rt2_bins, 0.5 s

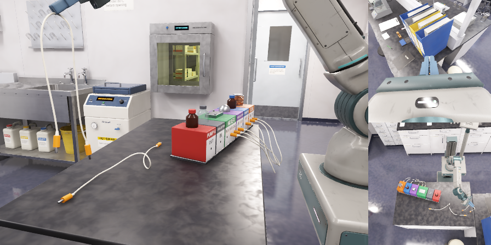R 731 152 1306, 45 68 -57, 84 -55 1, 2. Base. Camera 319 667 1203, 24 -94 -24, -97 -25 1

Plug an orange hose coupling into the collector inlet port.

0 128 129 129 128 128 128 254 128 128 128
